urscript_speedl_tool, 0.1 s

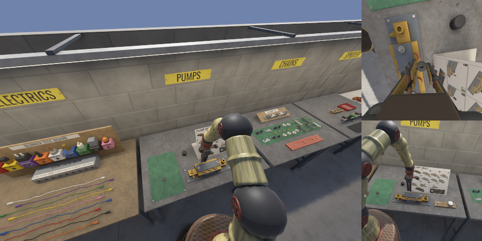R 190 943 518, 0 100 0, -19 0 98, 26. Base. Camera 1058, 0 69 72, 100 0 0

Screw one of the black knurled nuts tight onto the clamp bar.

speedl(in_tool([-0.208, -0.089, -0.075, -0.07, 0.07, -0.50]), a=5)
rq_move(254)
set_base([0.000, 0.000, 0.00])
